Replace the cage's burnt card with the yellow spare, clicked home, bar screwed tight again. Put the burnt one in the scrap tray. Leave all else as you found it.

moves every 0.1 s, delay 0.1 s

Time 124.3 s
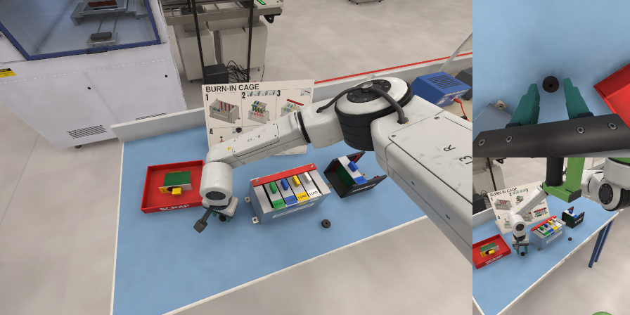C553 R490659300500600500406500534040e557554307

R500507500
hold
R500500500
hold
R501500500500500500479
hold
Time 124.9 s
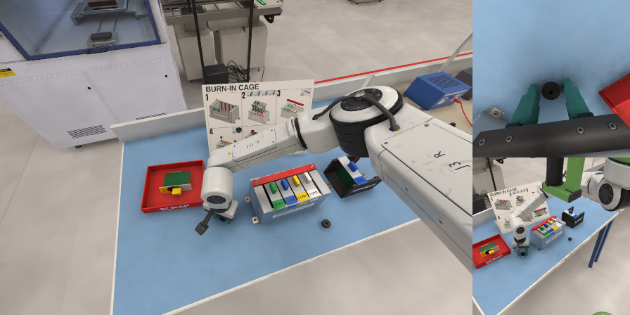C553 R490662300500600500406500534040e557555306

hold
hold
hold
hold
hold
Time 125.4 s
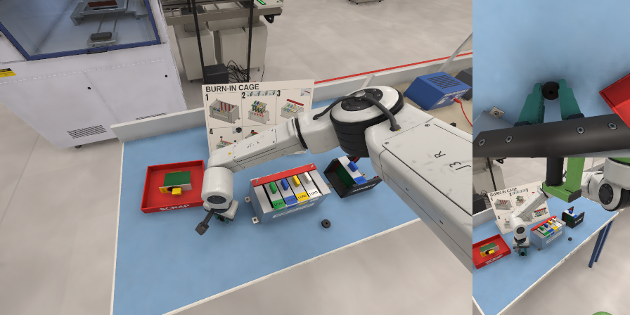C553 R490662300500600500406500534026e557555306

hold
R500497500
R500484500500500500490
R500469500500499500500
R499454500500496500500
R500445500500492500500
R501441500500484499500e511461505
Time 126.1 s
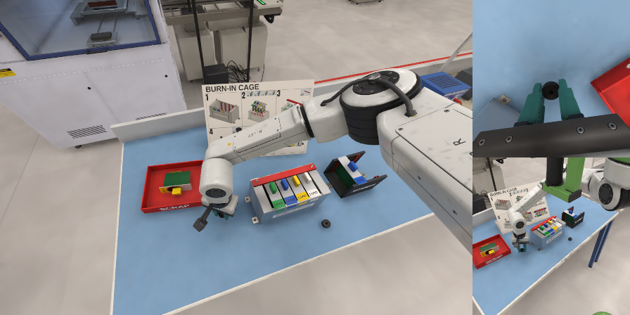C553 R490647300500600500405499530026e560542309

R503442501499477499500
R508450505499475500500
R517461511500477500500
R528475519500477500500
R538486526500476499500
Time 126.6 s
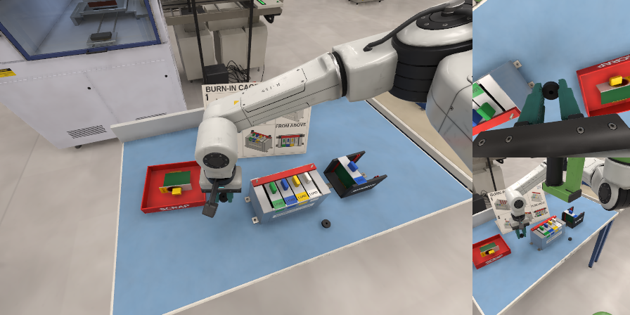C553 R495621303500600501400500491026e572526309

R544495530500475499500
R545500530500474500500
R537508524500478500500
R525515517500485500500
R512518508500492500500
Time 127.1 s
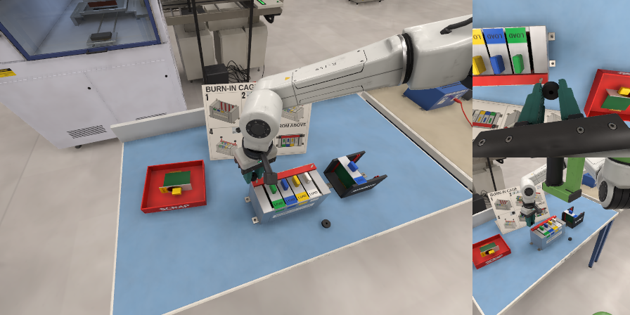C553 R516621318500600500413500450026e589525305

R505516503500497500500
R501509500
hold
R500500500
hold
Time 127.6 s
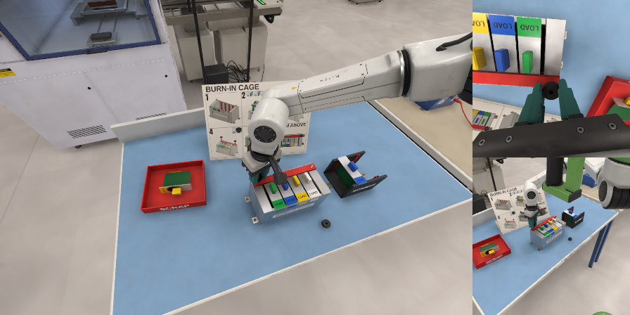C553 R518627319500600500416500446026e589528305

hold
R500501500
R500503500
R500504499500499500500
R500504499
R500504500
R500504500
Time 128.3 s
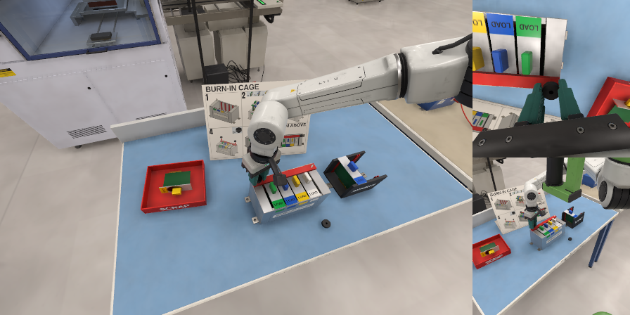C553 R518628319500600500416500446026e589529305

R500504500
R500504499
hold
hold
hold
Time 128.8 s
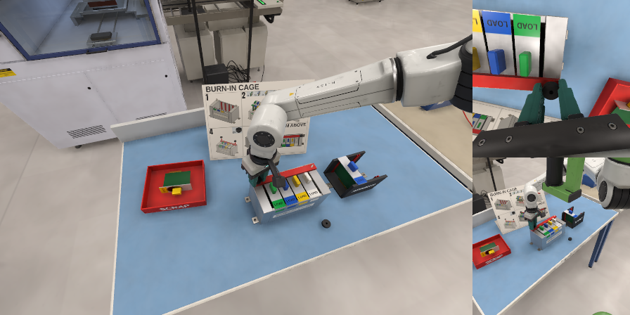C553 R518630319500600500416500446026e588531305

R500500500500525500500
R500500500500550500500
R500500500500560500500
R500500500500560500500
R500500500500560500500
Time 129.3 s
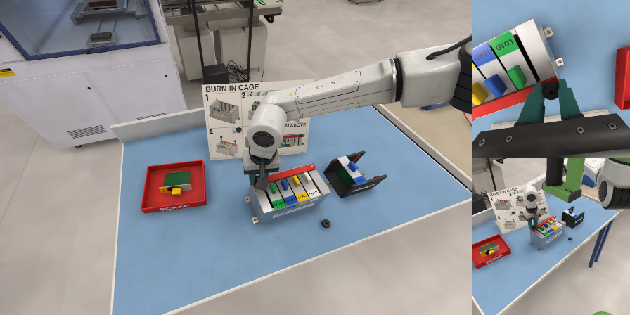C553 R518630319500600500401500511026e589531305

R500500500500560500500
R499500500500561500500
R499500500500561500500e502506499
R499500500500561500500
R499500500500560500500
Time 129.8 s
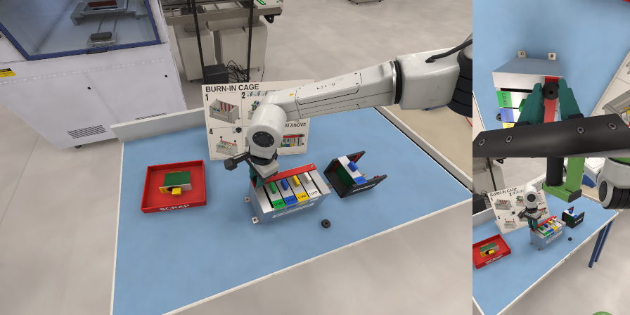C553 R518630319500600500456500590026e589533305

R499500500500560500500
R499500500500561500500
R499500501500561500500
R499500501500560500500
R499500501500560500500
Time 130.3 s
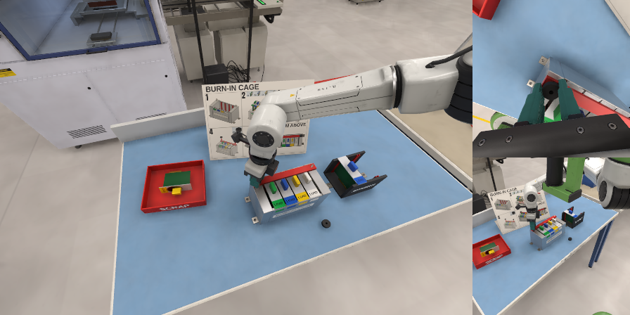C553 R518630319500600500570500571026e590535304

R499500501500561500500e503509498
R499500501500561501500
R500500501501560501500
R500500501501560500500
R500500501500561500500
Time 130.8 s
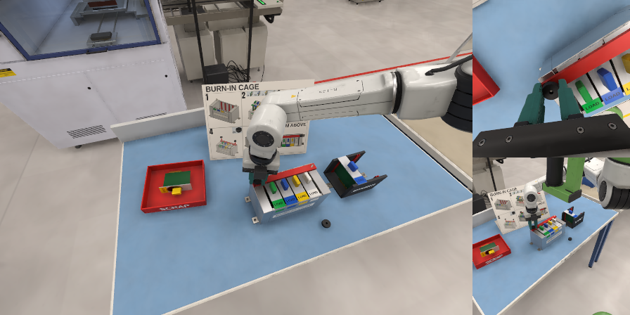C553 R518630319500600500595500469026e592539303

R500500501500561500500
R500500501501560500500
R500500501501560500500
R500500500500557500500
R500500500501536500500
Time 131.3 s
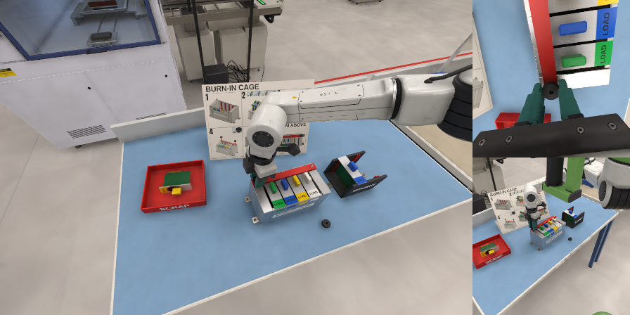C553 R518630319500600500514500401026e593543302

R500500500501513500500
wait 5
R500501500
hold
hold
R500500500
hold
hold
hold
R500500500500500500510
hold
hold
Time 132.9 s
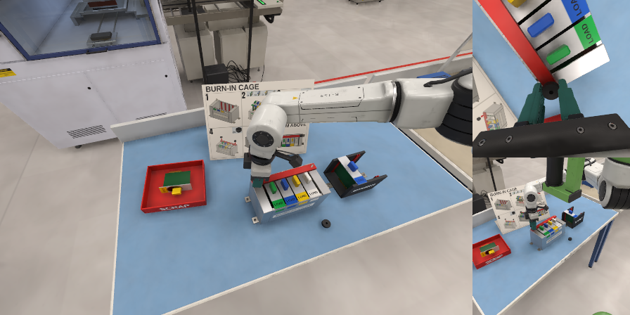C553 R518630319500600500493500400026e594543302

hold
hold
hold
R500498499500491500500
R500499499500468500500
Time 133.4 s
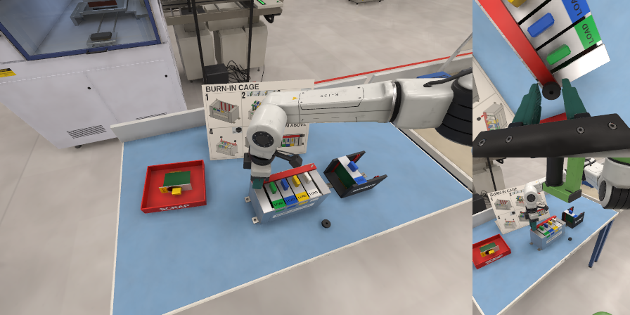C553 R518630319500600500498500400036e594543302

R500501500500449500500
R500501500500441500500
R501500500500440500500
R500499499500440500500
R500499500500439500500
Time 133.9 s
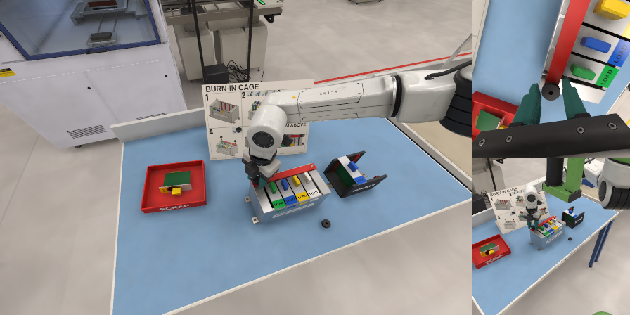C553 R518631319500600500585500447036e592539303

R500500500500439500500
R500500500500440500500
R500499500500440500500
R500499500500439500500
R500500500500439500500
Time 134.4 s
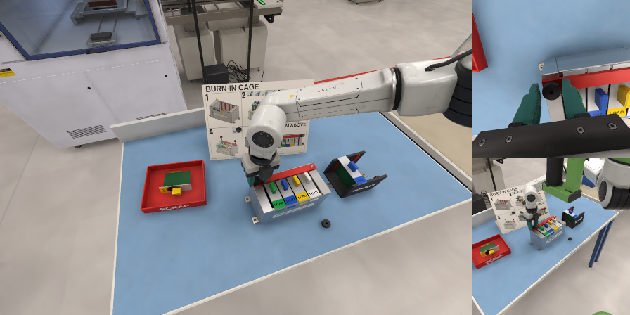C553 R518631319500600500585500553036e590535304

R500500499500440500500
R500499500500440500500
R500499500499440500500
R500500500499439500500
R500500500500439500500
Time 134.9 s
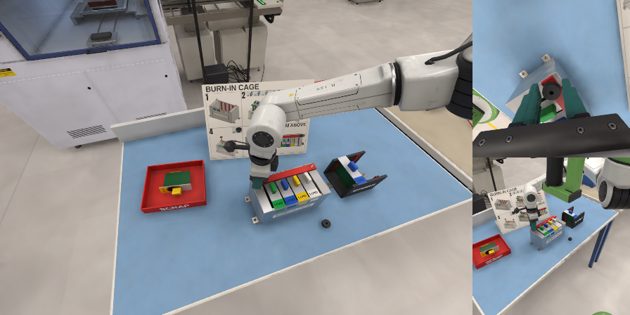C553 R518631319500600500489500599036e589533305

R500499500500440500500
R500499499500440500500
R501500500500440500500
R501500500500439500500
R500499500500439500500
